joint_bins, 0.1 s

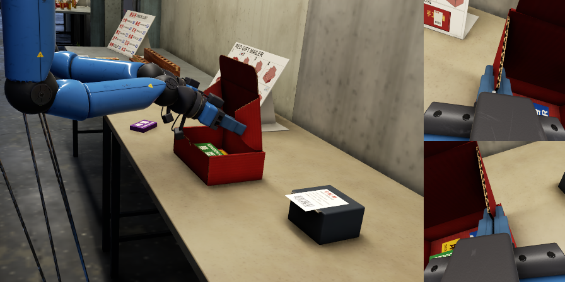R joints -21 -9 100 -41 -36 48, 561 -122 149, 90 -6 -43, -8 -100 -3, 6. L joints -30 -4 95 -55 -47 66, 563 93 150, 89 18 -42, 21 -98 3, 6. Torso joints 777. Base. Camera 66 -1172 503, 35 88 -32, 93 -35 8

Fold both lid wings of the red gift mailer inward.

129 125 120 96 142 160 0 126 126 121 105 135 151 0 128 128 128 128
